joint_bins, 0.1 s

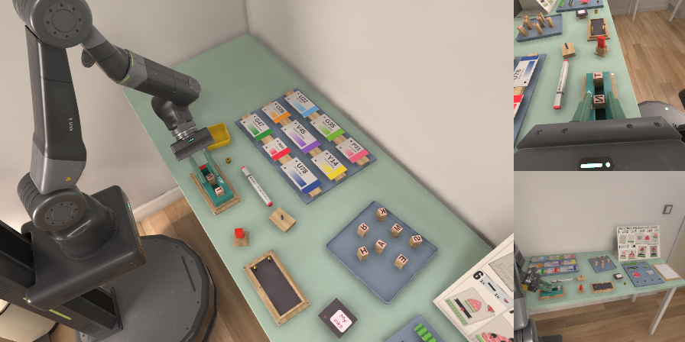R joints -16 38 103 123 -66 138, 424 -38 852, 8 -78 -63, -99 -10 0, 30. Torso joints 391. Base. Camera 378 -638 1651, 17 56 -81, 90 -43 -11

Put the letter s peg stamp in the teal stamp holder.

128 125 128 129 126 124 79 128 128 128 128
